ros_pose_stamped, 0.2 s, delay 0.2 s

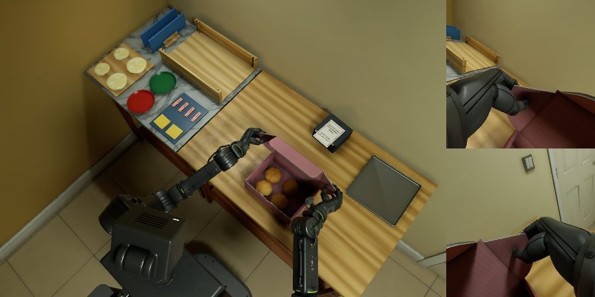R 629 -159 197, 72 55 -42, 61 -79 1, 6, tips 13 30 103, 18 47 105, 4 49 105, -11 55 102, -24 54 92. L 636 140 197, 69 -59 -43, -65 -76 -1, 3, tips 13 -30 103, 17 -44 103, 4 -48 104, -10 -53 102, -24 -58 92. Base. Camera 122 -218 1382, 28 34 -90, 67 -74 -7
right_pose: {position: {x: 0.6288, y: -0.1586, z: 0.1965}, orientation: {x: -0.797, y: -0.277, z: -0.510, w: 0.170}}
right_gripper: {position: 0.0057}
right_thumb: {thumb_x: 0.0128, thumb_y: 0.0301, thumb_z: 0.1033}
right_index: {index_x: 0.0176, index_y: 0.0472, index_z: 0.1050}
right_middle: {middle_x: 0.0035, middle_y: 0.0495, middle_z: 0.1048}
right_ring: {ring_x: -0.0108, ring_y: 0.0555, ring_z: 0.1024}
right_little: {little_x: -0.0240, little_y: 0.0538, little_z: 0.0918}
left_pose: {position: {x: 0.6357, y: 0.1395, z: 0.1971}, orientation: {x: 0.791, y: -0.295, z: 0.503, w: 0.183}}
left_gripper: {position: 0.0030}
left_thumb: {thumb_x: 0.0127, thumb_y: -0.0304, thumb_z: 0.1029}
left_index: {index_x: 0.0171, index_y: -0.0437, index_z: 0.1035}
left_middle: {middle_x: 0.0035, middle_y: -0.0484, middle_z: 0.1038}
left_ring: {ring_x: -0.0102, ring_y: -0.0529, ring_z: 0.1025}
left_little: {little_x: -0.0238, little_y: -0.0583, little_z: 0.0918}
base: {forward: 0.0000, left: 0.0000, turn_left: 0.000}

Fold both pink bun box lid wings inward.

right_pose: {position: {x: 0.5992, y: -0.1380, z: 0.1939}, orientation: {x: -0.813, y: -0.179, z: -0.544, w: 0.104}}
right_gripper: {position: 0.0000}
right_thumb: {thumb_x: 0.0129, thumb_y: 0.0379, thumb_z: 0.1008}
right_index: {index_x: 0.0175, index_y: 0.0440, index_z: 0.1037}
right_middle: {middle_x: 0.0035, middle_y: 0.0475, middle_z: 0.1038}
right_ring: {ring_x: -0.0107, ring_y: 0.0523, ring_z: 0.1012}
right_little: {little_x: -0.0222, little_y: 0.0510, little_z: 0.0909}
left_pose: {position: {x: 0.6039, y: 0.1206, z: 0.1943}, orientation: {x: 0.808, y: -0.212, z: 0.534, w: 0.129}}
left_gripper: {position: 0.0000}
left_thumb: {thumb_x: 0.0137, thumb_y: -0.0384, thumb_z: 0.1009}
left_index: {index_x: 0.0175, index_y: -0.0404, index_z: 0.1025}
left_middle: {middle_x: 0.0035, middle_y: -0.0455, middle_z: 0.1030}
left_ring: {ring_x: -0.0097, ring_y: -0.0477, ring_z: 0.1004}
left_little: {little_x: -0.0225, little_y: -0.0553, little_z: 0.0917}
